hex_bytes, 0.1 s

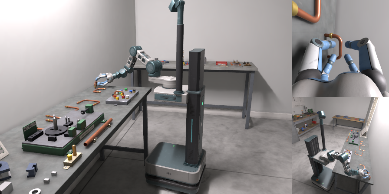R -486 543 2335, -96 27 -9, -26 -68 68, 45, tips 0 -32 158, 32 0 157, 0 32 157, -32 0 157. Base. Camera 606, -1 29 96, 100 2 0

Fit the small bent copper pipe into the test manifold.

81581A8088D8722807B7F800800800800800800800800800800800800800800800
